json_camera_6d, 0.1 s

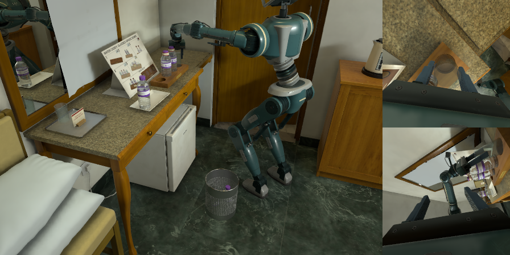R 135 -635 2172, -89 -3 -45, -16 96 24, 85. L -100 -489 2180, -2 75 66, 99 -9 13, 57. Base. Camera 1580, 0 -85 -53
{"right": {"position": [0.135, -0.635, 2.172], "rotation": [-0.420, -0.285, 0.862, -0.156, 0.958, 0.241], "gripper": 0.085}, "left": {"position": [-0.100, -0.489, 2.180], "rotation": [-0.161, -0.654, 0.739, 0.987, -0.092, 0.133], "gripper": 0.057}, "base": [0.000, 0.000, 0.000]}

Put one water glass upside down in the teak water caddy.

{"right": {"position": [0.135, -0.635, 2.172], "rotation": [-0.420, -0.285, 0.862, -0.157, 0.958, 0.241], "gripper": 0.085}, "left": {"position": [-0.100, -0.485, 2.182], "rotation": [-0.161, -0.654, 0.739, 0.987, -0.092, 0.134], "gripper": 0.046}, "base": [0.000, 0.000, 0.000]}
